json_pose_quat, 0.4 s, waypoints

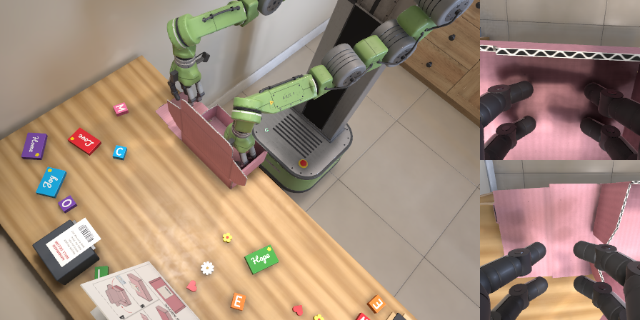R 636 -191 96, 7 12 -99, -1 99 12, 24, tips 18 -20 146, 18 20 146, -18 21 147, -18 -20 146. L 624 30 17, 1 -1 -100, -1 100 -1, 45, tips 18 29 146, 18 -32 146, -18 -31 146, -18 28 146. Base. Camera 1129 355 1140, -40 -24 -89, -70 70 13
{"right": {"position": [0.636, -0.191, 0.096], "rotation": [0.035, -0.005, 0.997, 0.062], "gripper": 0.024, "thumb": [0.018, -0.020, 0.146], "index": [0.018, 0.020, 0.146], "middle": [-0.018, 0.021, 0.147], "ring": [-0.018, -0.020, 0.146]}, "left": {"position": [0.624, 0.030, 0.017], "rotation": [0.005, -0.007, 1.000, -0.006], "gripper": 0.045, "thumb": [0.018, 0.029, 0.146], "index": [0.018, -0.032, 0.146], "middle": [-0.018, -0.031, 0.146], "ring": [-0.018, 0.028, 0.146]}, "base": [0.000, 0.000, 0.000]}

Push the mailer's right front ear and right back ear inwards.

{"right": {"position": [0.637, -0.194, 0.081], "rotation": [0.031, 0.000, 0.998, 0.059], "thumb": [0.018, -0.020, 0.147], "index": [0.018, 0.020, 0.147], "ring": [-0.018, -0.020, 0.147]}, "left": {"position": [0.621, 0.034, -0.004], "rotation": [0.000, -0.010, 1.000, 0.000], "gripper": 0.028, "thumb": [0.019, 0.023, 0.145], "index": [0.018, -0.021, 0.144], "middle": [-0.018, -0.020, 0.144], "ring": [-0.018, 0.019, 0.143]}}
